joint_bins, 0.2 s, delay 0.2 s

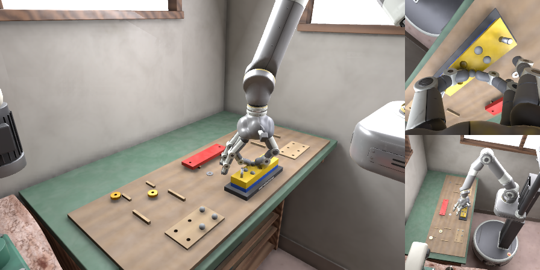R joints 6 38 15 128 -38 20 -16, 461 53 68, 0 0 -100, 67 75 0, 11, tips 0 -19 158, 30 95 176, 0 16 160, -30 95 176. Torso joints 824. Base. Camera -1 708 516, 67 -62 -40, -68 -73 0

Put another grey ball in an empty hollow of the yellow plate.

128 128 128 128 128 128 128 32 128 128 128 128 134 125 128 129 129 128 133 126 128 128 128 128
